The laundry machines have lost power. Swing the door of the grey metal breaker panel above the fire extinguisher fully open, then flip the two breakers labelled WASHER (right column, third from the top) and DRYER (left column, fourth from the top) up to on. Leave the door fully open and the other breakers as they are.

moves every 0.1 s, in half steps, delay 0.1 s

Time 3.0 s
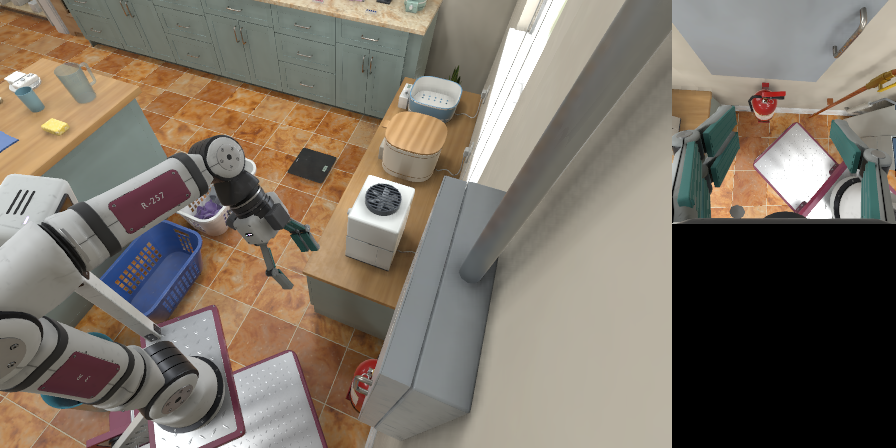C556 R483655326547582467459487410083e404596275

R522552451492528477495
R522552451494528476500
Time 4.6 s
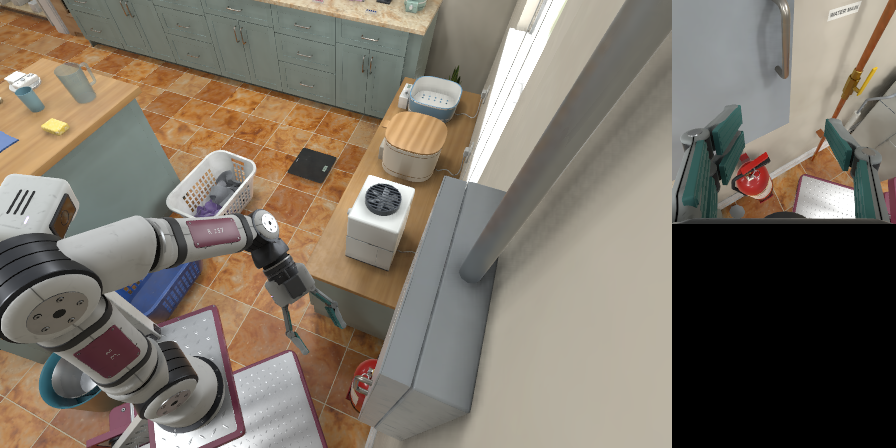C556 R493682302550556435420501440076e416595289

hold
hold
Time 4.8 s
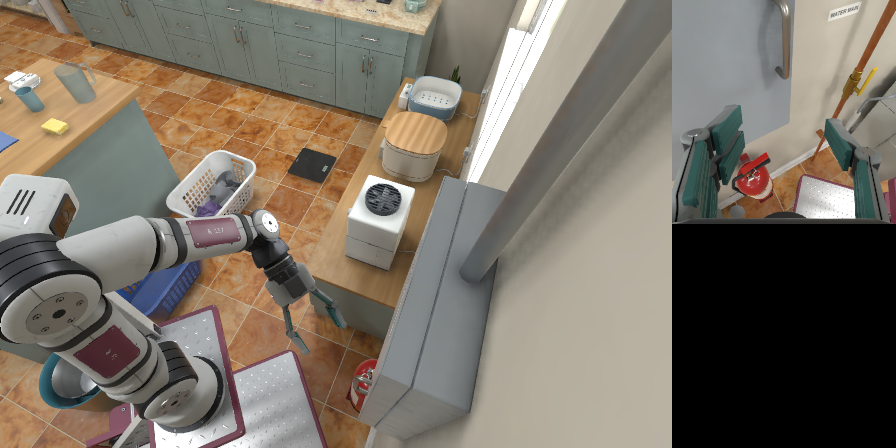C556 R493682302550556435420501440076e416595289

R509498487498500501460
R519496474498500501460
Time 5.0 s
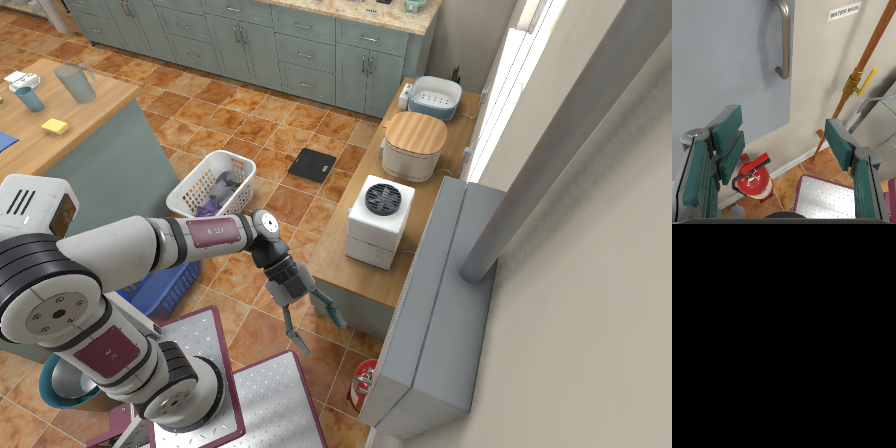C556 R494681302550556434420501440076e416595289

R532496455501502502460
R543494439501502502467
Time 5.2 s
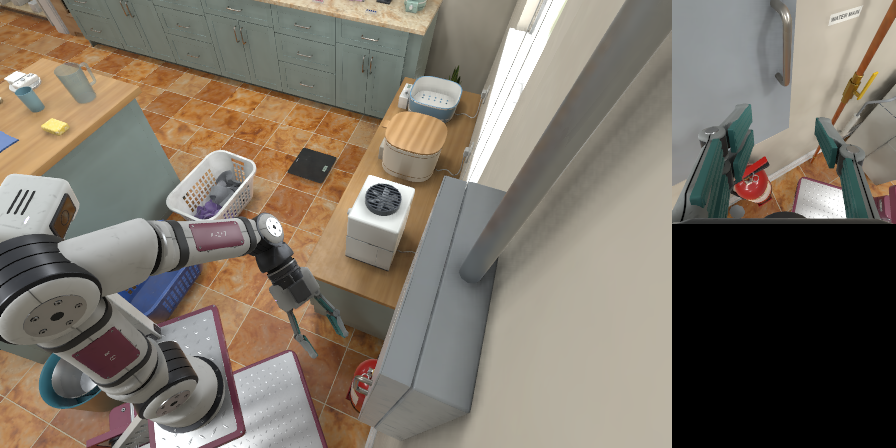C556 R496681298550556434420500440047e416595288

R547494435
R544496441
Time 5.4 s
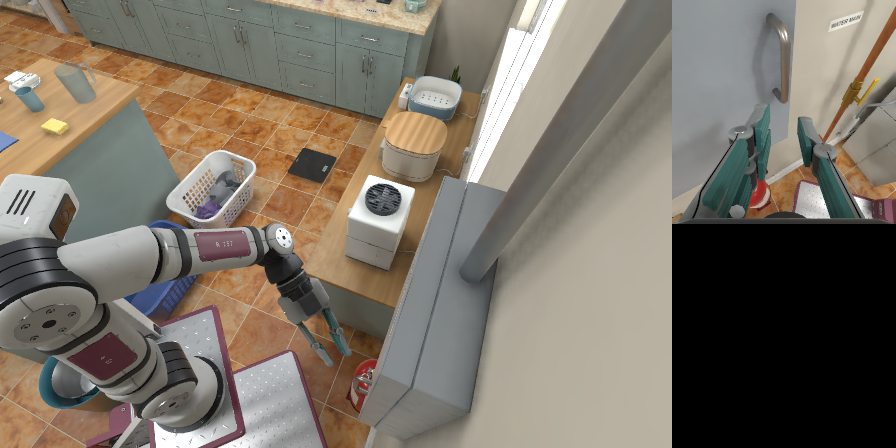C556 R502681291549557434420500441026e416595287

R535496451
R528498461500500500492
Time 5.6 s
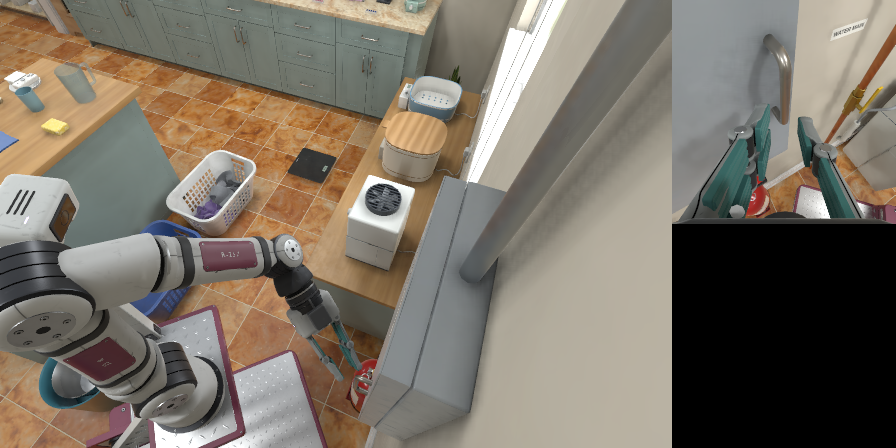C556 R506681285549557434420500441026e416595286

R521498473
R514498483
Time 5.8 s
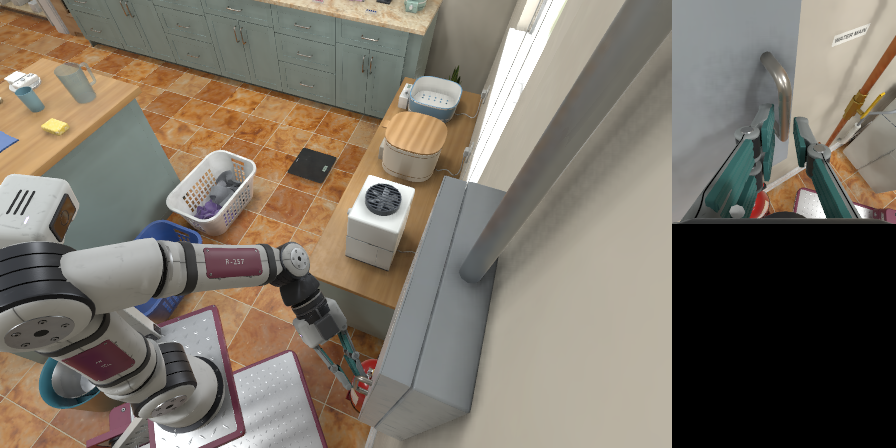C556 R509681281548557434419499441018e417595286

hold
hold
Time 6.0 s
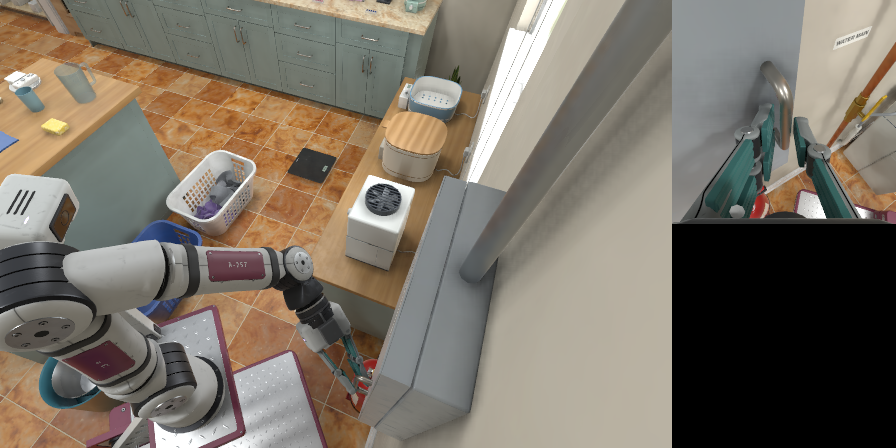C556 R510681280549557434420499441018e417595286

R501498497
R501498497499500498482
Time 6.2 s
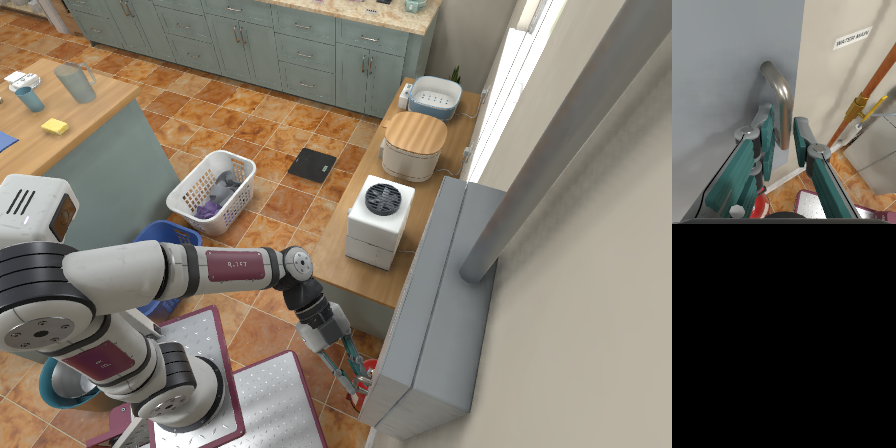C556 R510681280549557434420499440018e417595286

hold
R501498497500500500500
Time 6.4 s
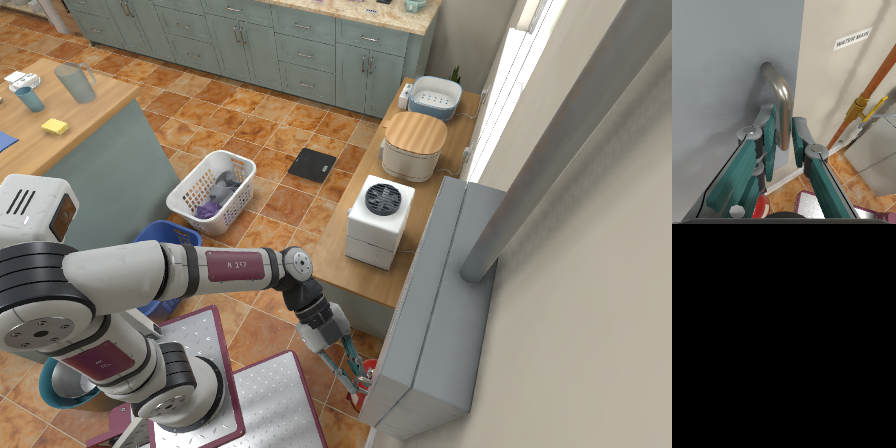C556 R510681280549556434420500440010e417595286

hold
hold
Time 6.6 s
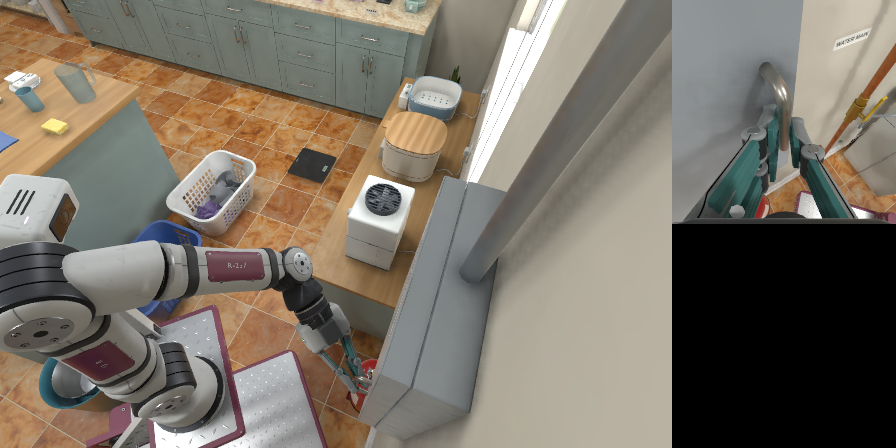C556 R510681280549557434420500440010e417595286

hold
R492498506500502500500
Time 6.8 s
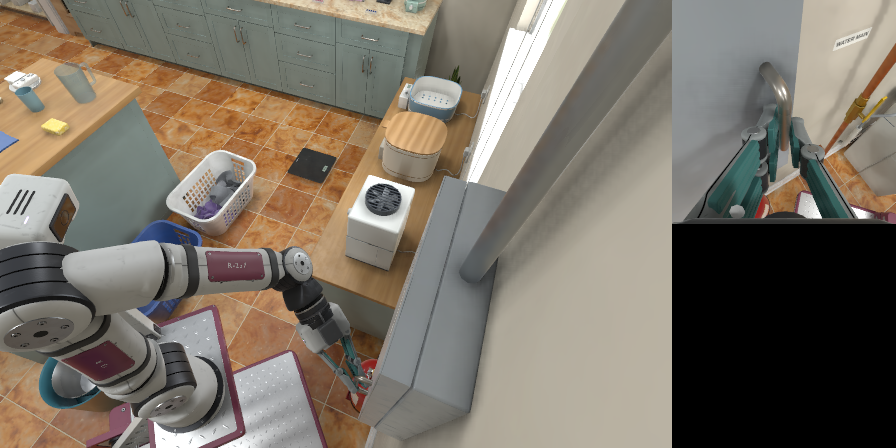C556 R510681280549557434420500440010e417595286

R479498516500506500500
R460498533500510500500
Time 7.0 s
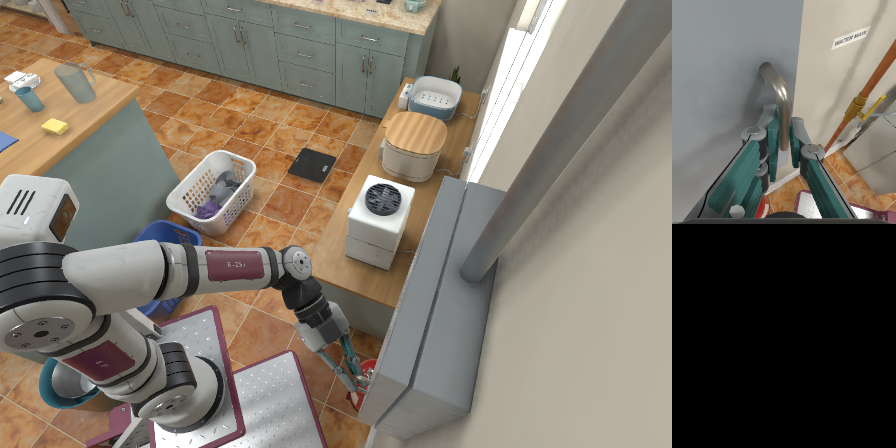C556 R509681281548556433419500442010e417595286

R442498550500514500500
R433498565500516500500
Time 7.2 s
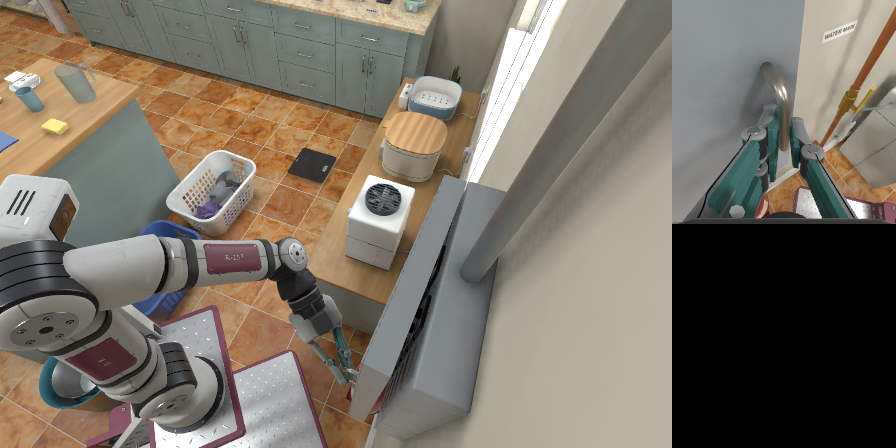C556 R503681285545556430416500446010e417595287

R429498576502518499500
R432498583503516501500
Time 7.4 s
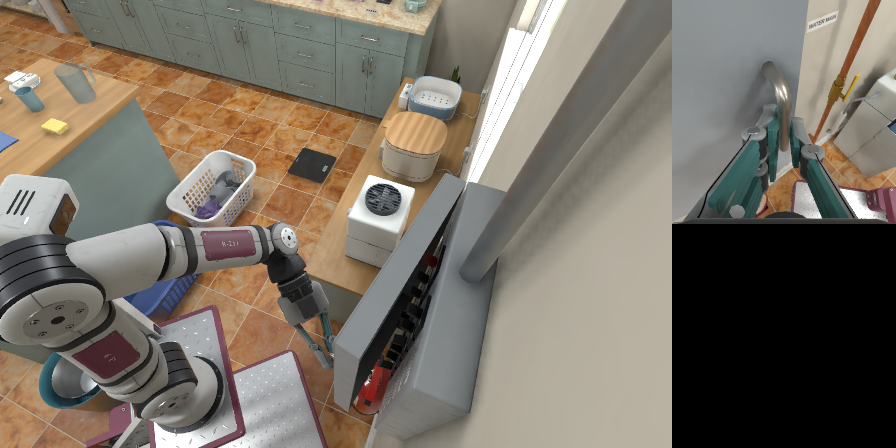C556 R496681292540556427412500452010e418595288

R436498588503514501500
R442498594501512502500
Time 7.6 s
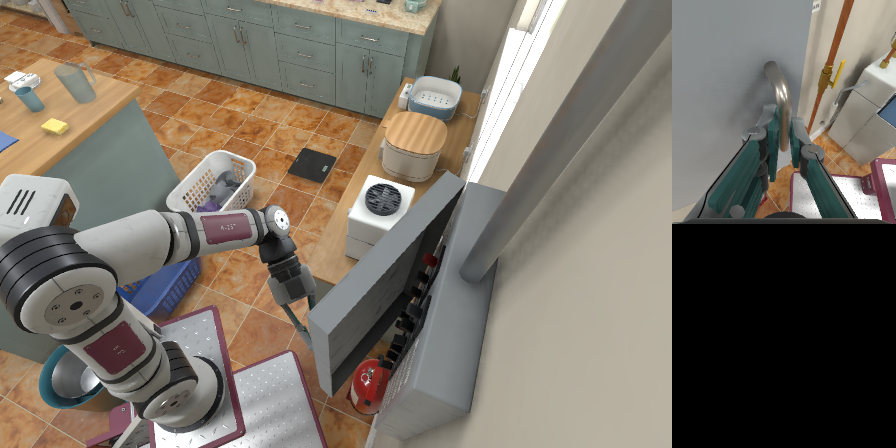C556 R488681301535557425410500457010e420596292

R448498598501510502500
R455498599503506501500
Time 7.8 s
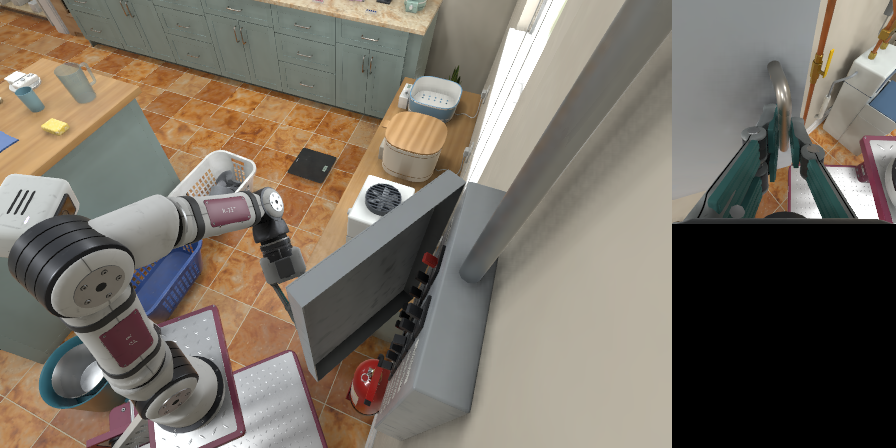C556 R482681312531556424408500462010e423597296

R462498600
R468498604503494501500e516518561
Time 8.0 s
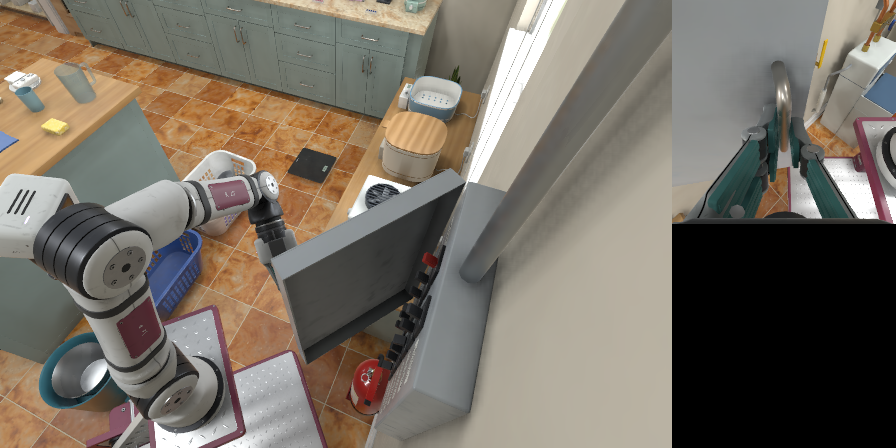C556 R478681323530557424407500463010e426598302

R473498606501490502500
R480498608502484504500
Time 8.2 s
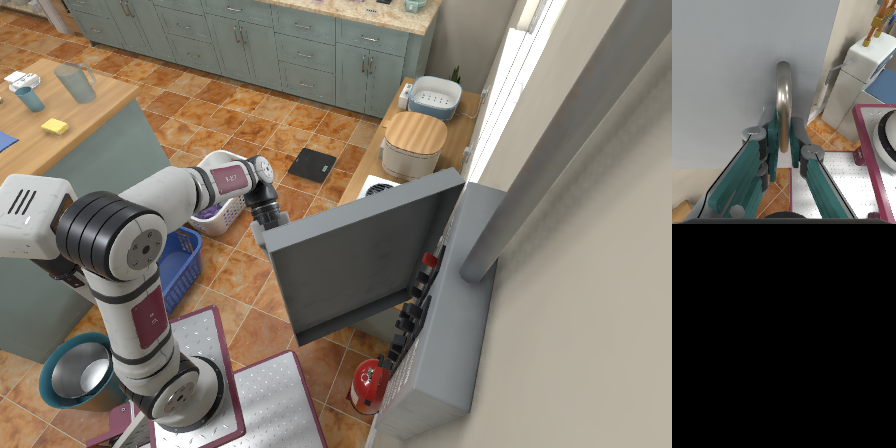C556 R475681335532557424408501461010e428600309

R487498607503478503500
R494500608503472503500
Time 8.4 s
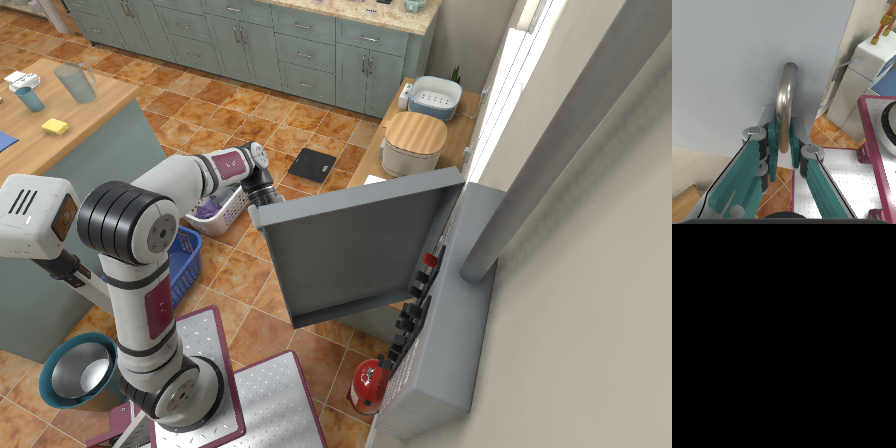C556 R474681346536557427410501456010e430602316

R500500612502470505500
R509500612502470505500
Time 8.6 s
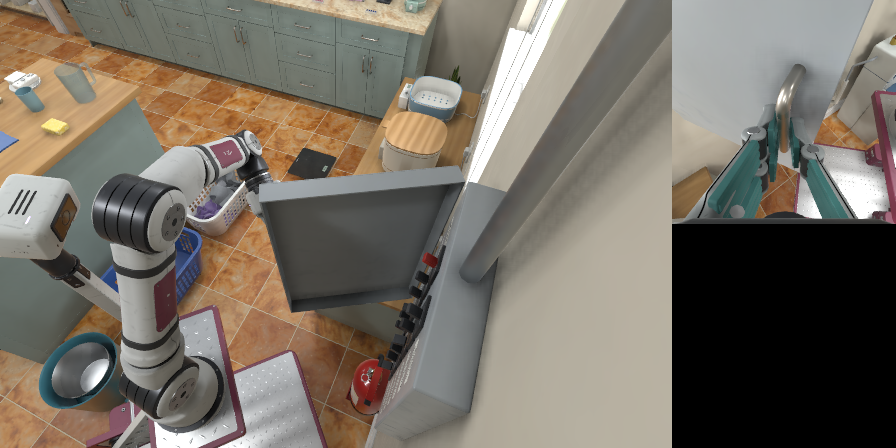C556 R474681358544558431415501447010e431605322

R515500612502468505500
R524500608502470504500
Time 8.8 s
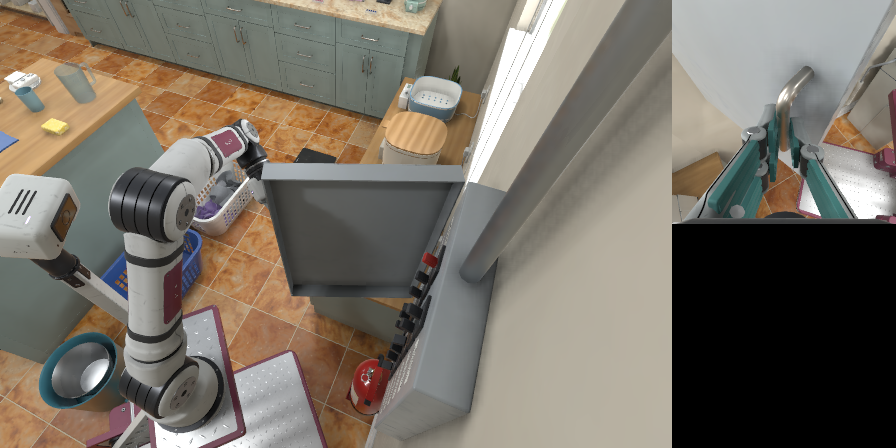C556 R476681370551558436421501438010e432608328

R532500606502474504500
R542500604502478504500
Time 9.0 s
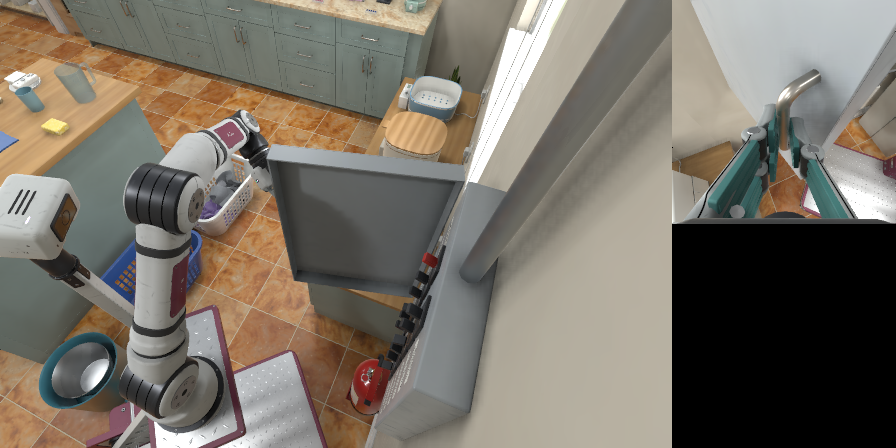C556 R479681381557558441428500431010e433612334

R549500599501480502500
R557500593501484502500
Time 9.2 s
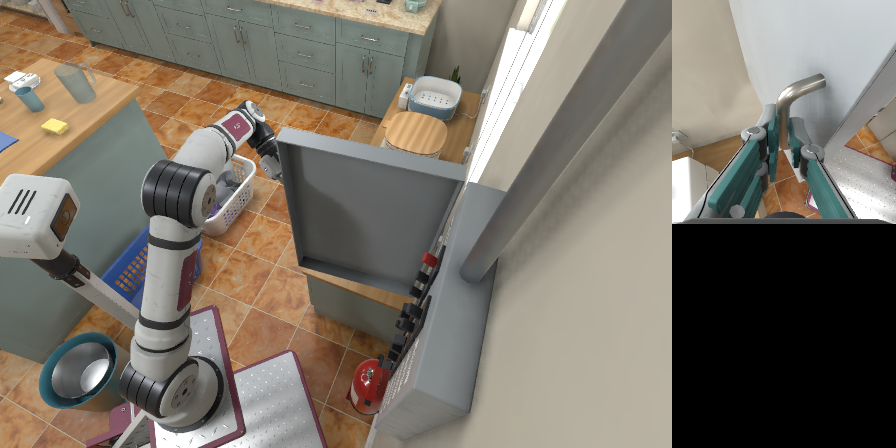C556 R485681392560558445433500426010e435617341

R561500587501490502500
R562502575500494500500
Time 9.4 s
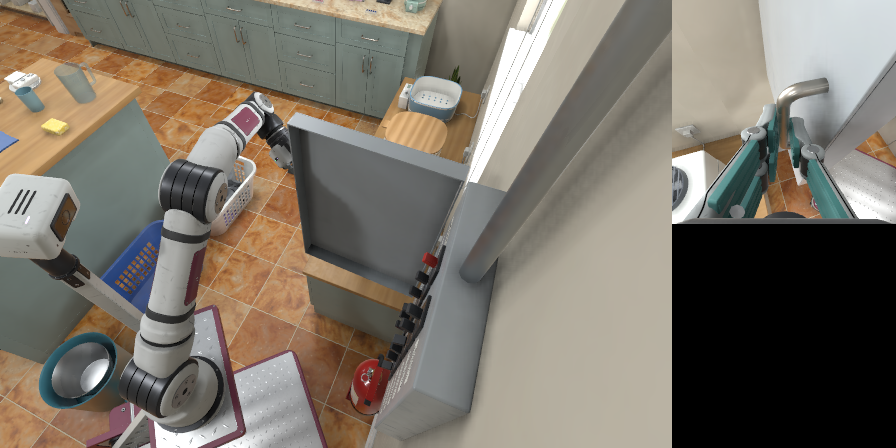C556 R491680402562558447435500424010e438624348

R559502563500494500500
R551502550
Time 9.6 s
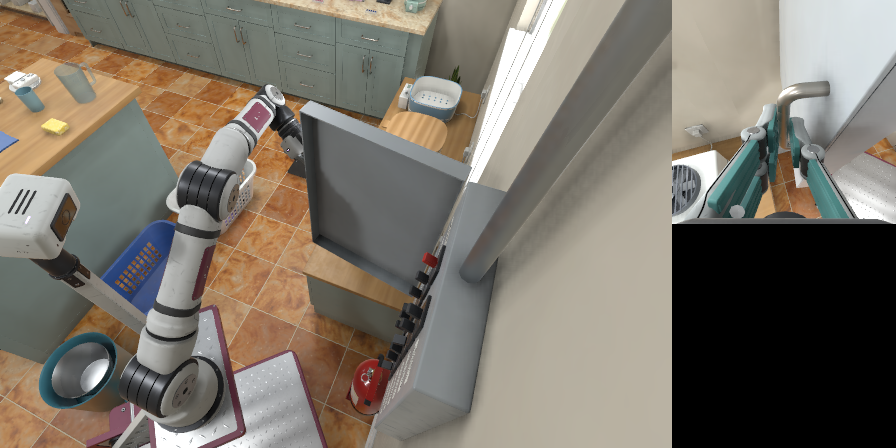C556 R498680410562558447436499423010e440632355

R543502538500496500500
R530502524
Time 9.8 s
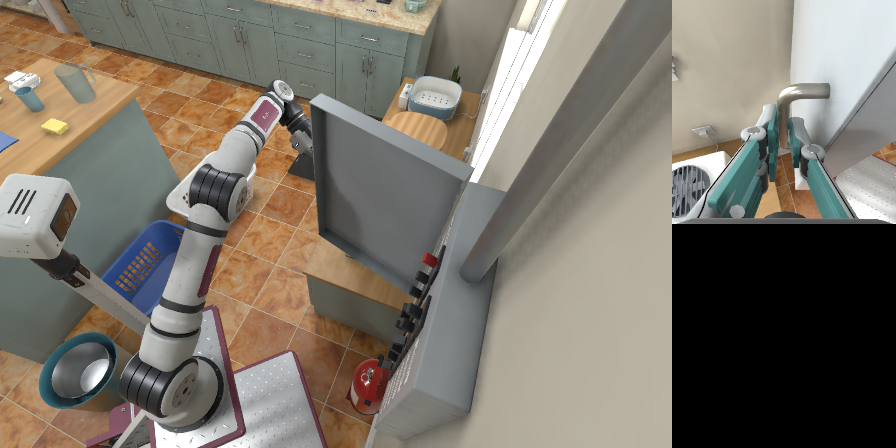C556 R503680414563558448437500423010e442640360

R519502513500496500500
hold
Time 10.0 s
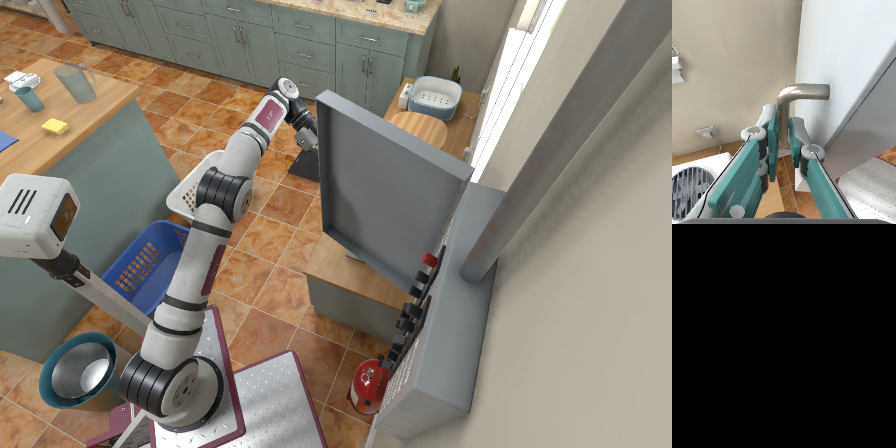C556 R505680417564557448437500422010e443645364

hold
R502502499
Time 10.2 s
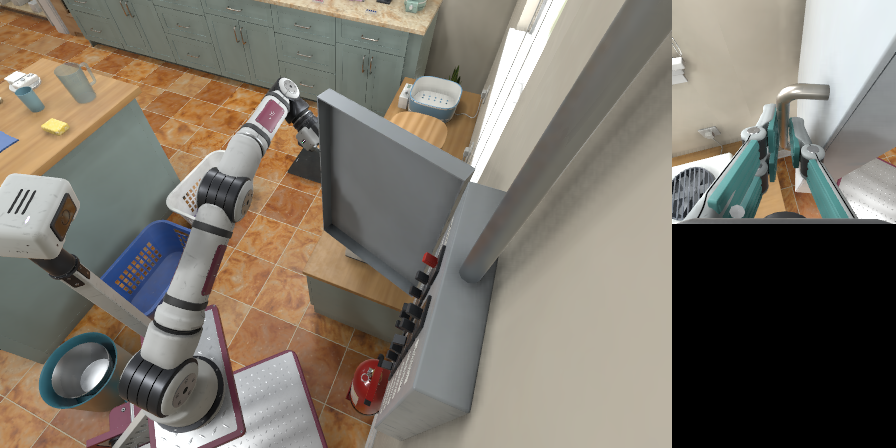C556 R506680417564557449437500422010e443646364

hold
R501498497500500500500
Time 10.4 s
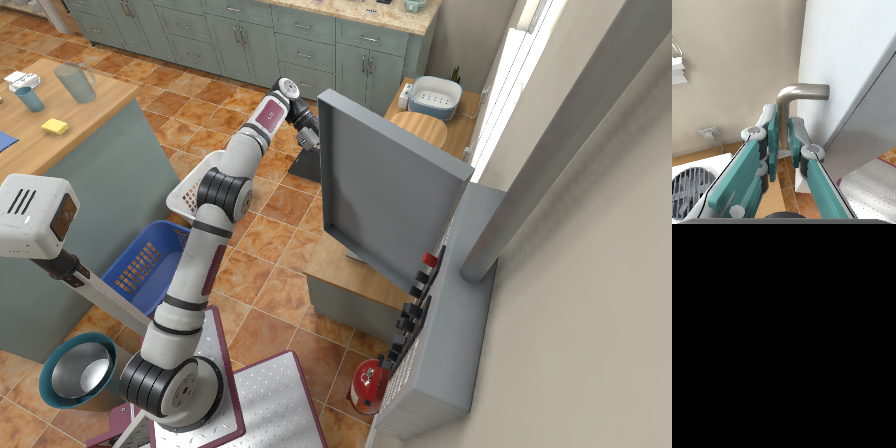C556 R506680417564557449437500422010e443646364

hold
hold
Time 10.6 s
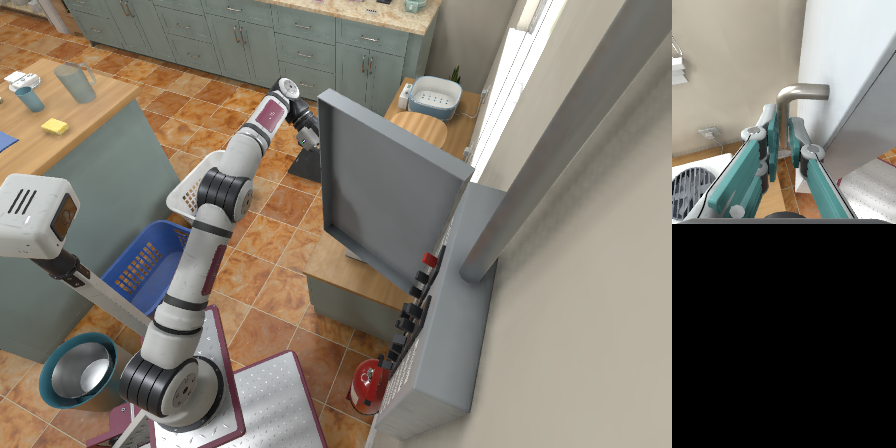C556 R506680417564557449437500422010e443646364

hold
hold
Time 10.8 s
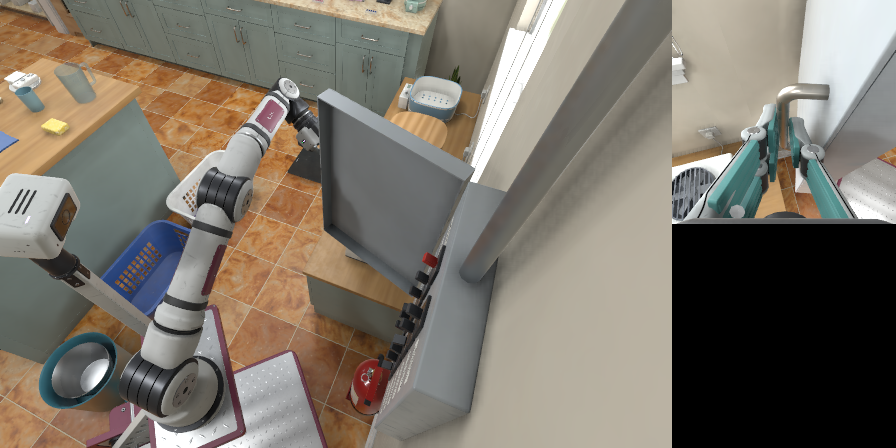C556 R506680417564557449437500422010e443646364

hold
hold
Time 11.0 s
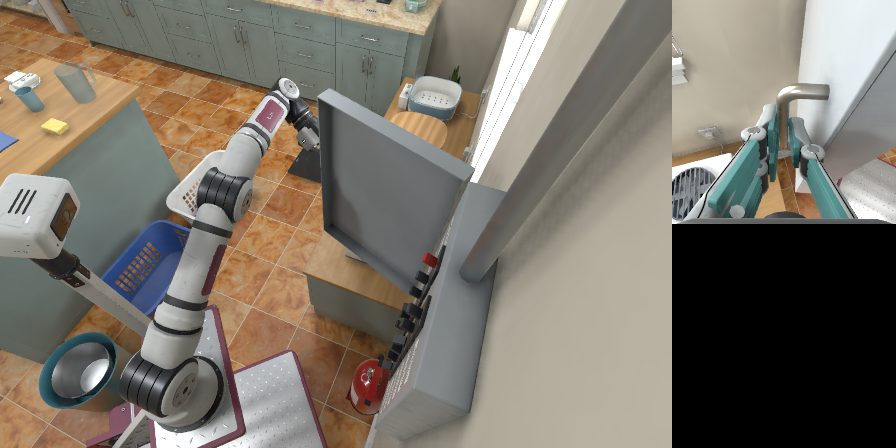C556 R506680417564557449437500422010e443646364

hold
R501496497500500500510
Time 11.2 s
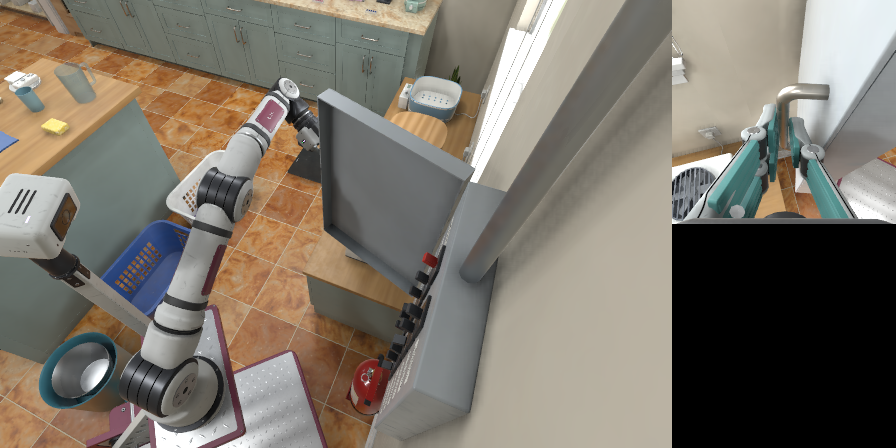C556 R506680417564557449437500422010e443646364

R501496497500500500508
hold
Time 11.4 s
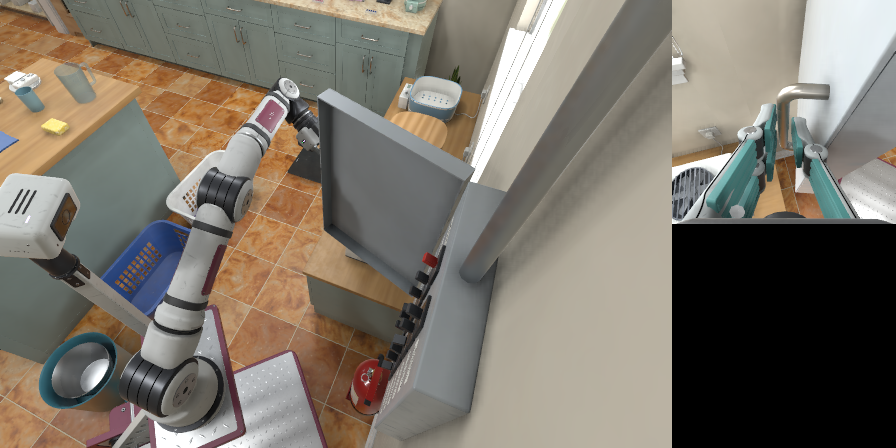C556 R506680417564557449437500422020e443646364

R493498503501498502500
R482500514501494502500
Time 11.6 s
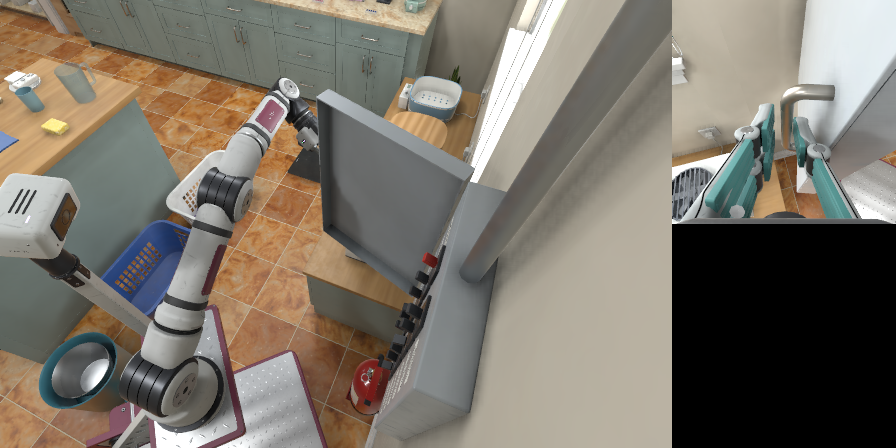C556 R506680417564557449437500422018e443646364

R463500530500488500500
R445500542500482500500
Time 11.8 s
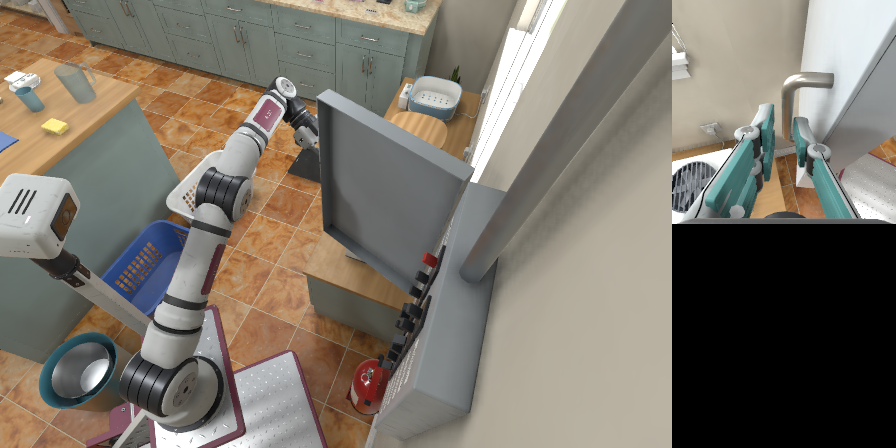C556 R503681420565557451440500420018e442646365

R429502538501480502500
R421504520501480506493
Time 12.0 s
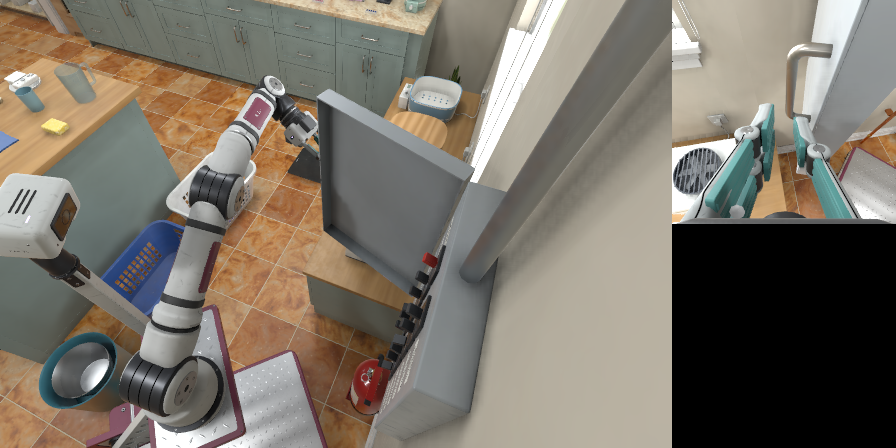C556 R496681425569557456446500416018e438646366

R422510487500486511500
R426516452500492515483
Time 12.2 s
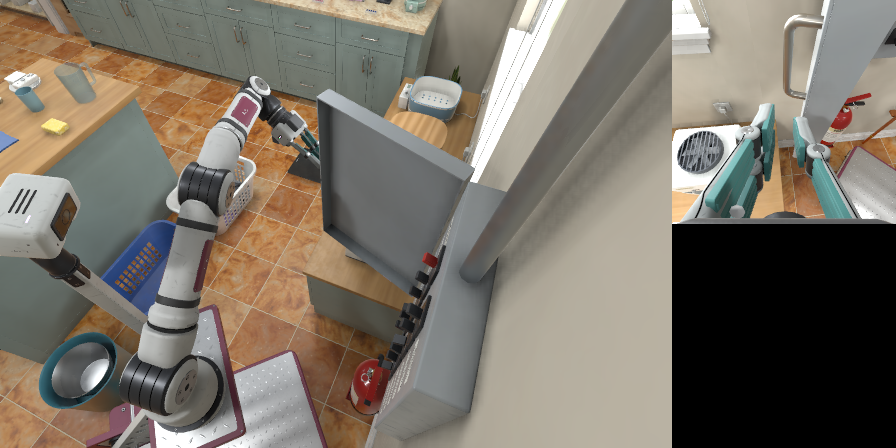C556 R488682426570559460452498412013e434642365

R441518421500496515500
R457516403499500513500e506420425
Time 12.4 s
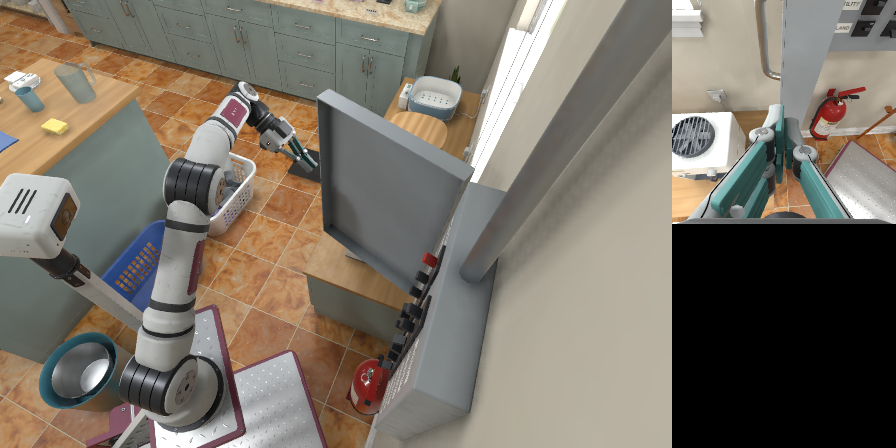C556 R480685420568563462454496411000e432634359

R477512396499504512500
R498510393498506510500
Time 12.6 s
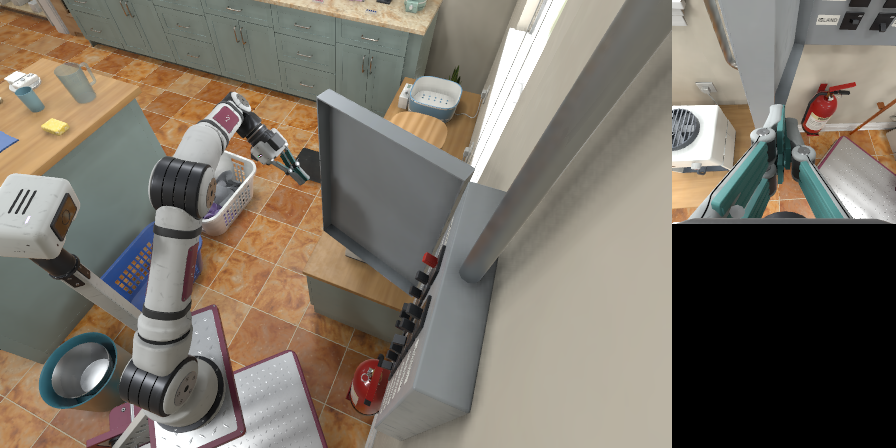C556 R476687409566565462455494411000e432624350

R514506389497508508500
R526504392497508503500
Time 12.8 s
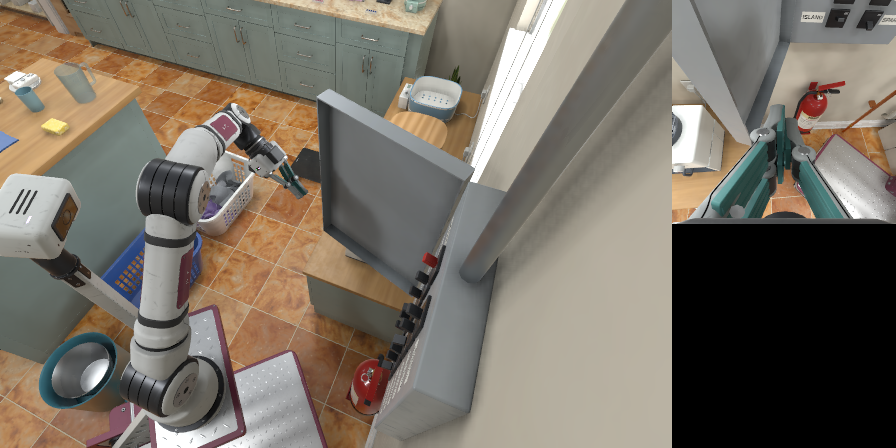C556 R477688398563567460453492412000e433617342

R537502396496506502500
R543502395498506501500
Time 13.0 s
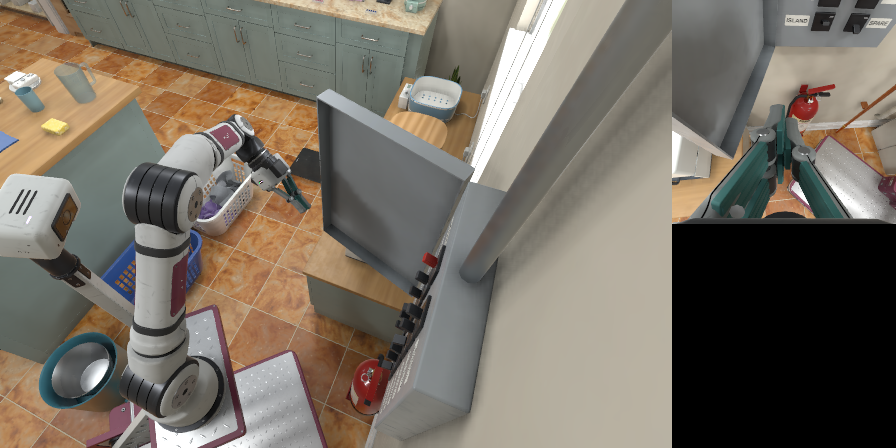C556 R480689386562566458451491413000e433612335

R545498396499506498500
R546494398498506496500
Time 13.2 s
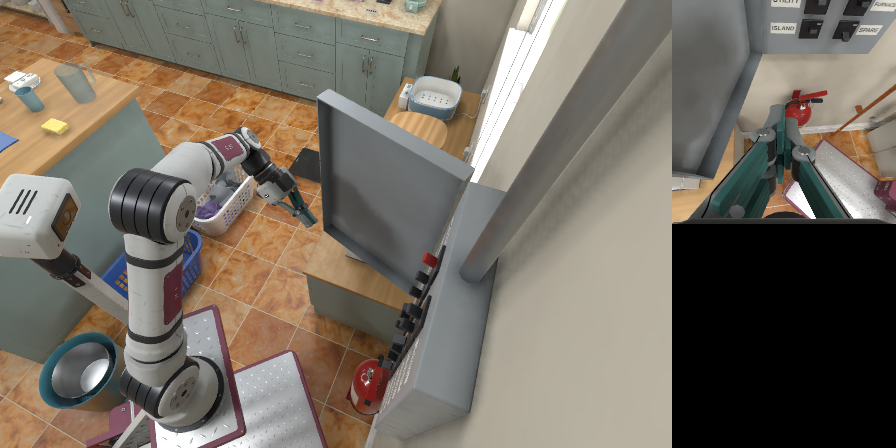C556 R485689375561566457450490414000e433608328

R547494400498506496500
R547492400498504496500
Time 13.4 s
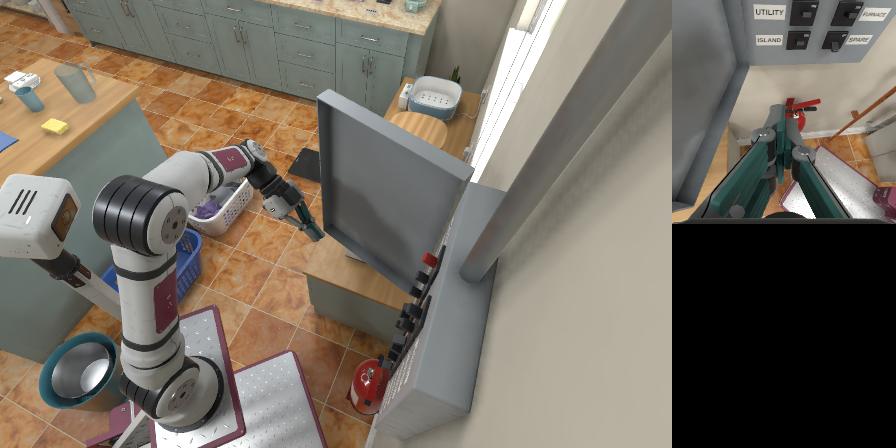C556 R490689364561565455448490415000e432605321

R546490398499504494500
R545488401499504492500
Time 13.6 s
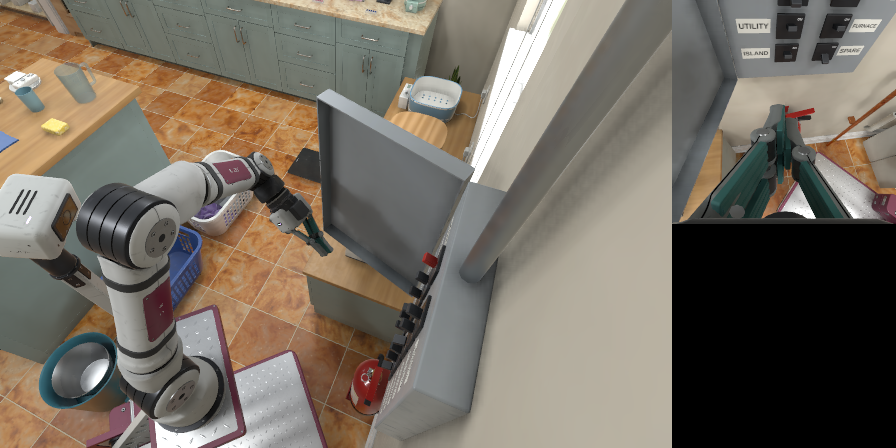C556 R495688353562564454447491416000e431602314

R544486399499504492500
R544484399501502493500
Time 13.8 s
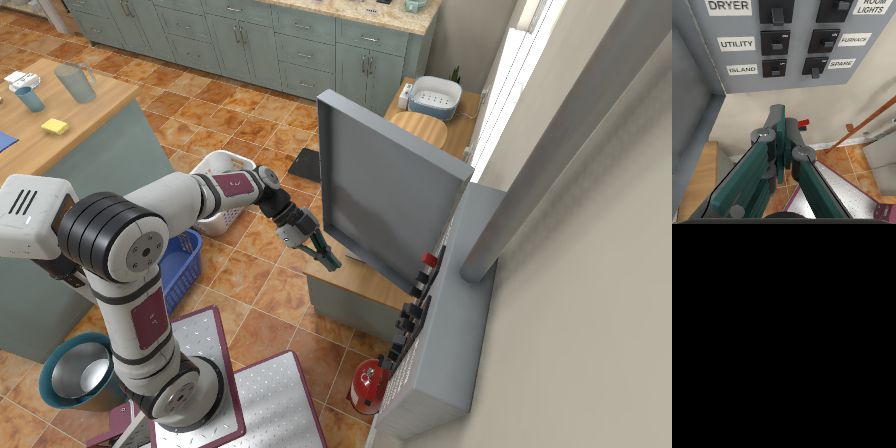C556 R500688342563561453445492417000e429600309

R543484400501502493500
R542484398500502491500
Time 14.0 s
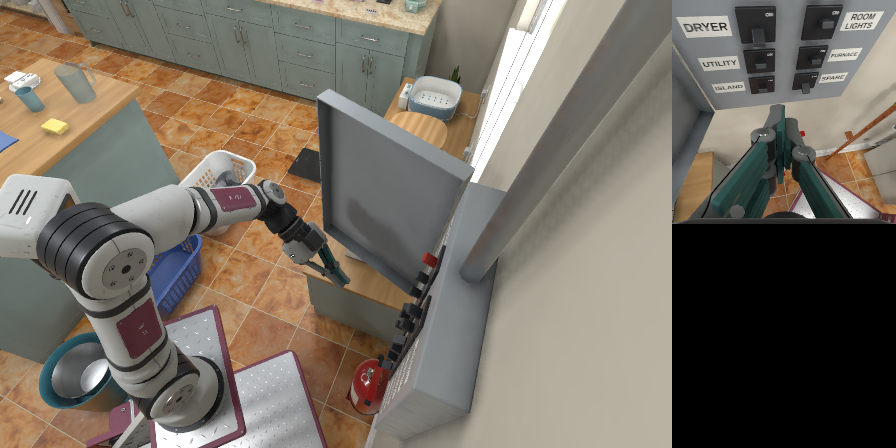C556 R504686331564560453444494417000e427598302

R539482401500502491500
R538482404502502490500
